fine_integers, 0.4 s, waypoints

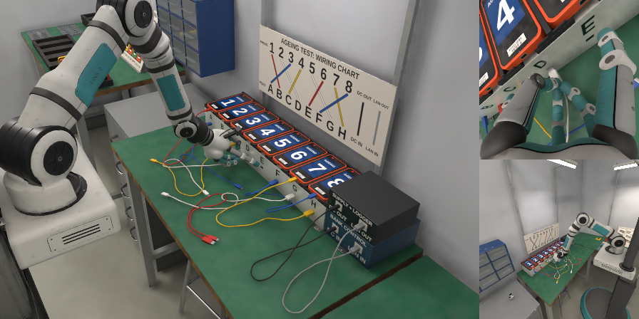R 647 227 45, 69 -2 -72, -72 2 -69, 0, tips 0 -7 144, 89 -29 145, 6 4 145, -8 5 144, -89 -29 145. Base. Camera 29 -805 861, 43 70 -57, 85 -53 -1
64717,22749,4517,-17475,18014,-7279,27,0,-739,14383,8910,-2880,14524,633,432,14478,-779,518,14445,-8888,-2914,14498,0,0,0

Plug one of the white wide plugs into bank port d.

64896,22751,4329,-17476,18011,-7279,0,0,-479,14223,8885,-2866,14537,146,272,14255,-292,393,14234,-8898,-2923,14513,-1,-17,1
